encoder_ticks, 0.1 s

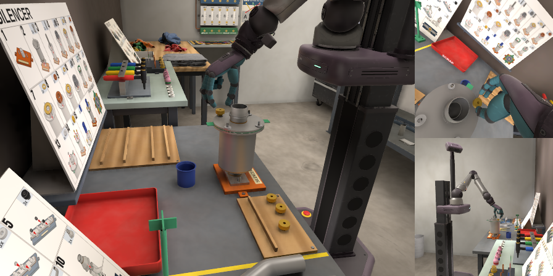R joints -74 52 -62 129 -55 -31 91, 452 139 221, 0 0 -100, 99 12 0, 28, tips 15 26 125, 23 68 125, 7 68 125, -10 40 66, -21 39 59. Torso joints 783. Base. Camera 601 894 469, -14 -90 -42, -99 14 2
1209,2639,1348,3515,1427,1694,3088,28,15,26,125,23,68,125,7,68,125,-10,40,66,-21,39,59,783,0,0,2048

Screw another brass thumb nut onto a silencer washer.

1205,2620,1343,3517,1408,1706,3095,33,15,22,125,23,72,125,7,72,125,-10,40,66,-21,39,59,783,0,0,2048
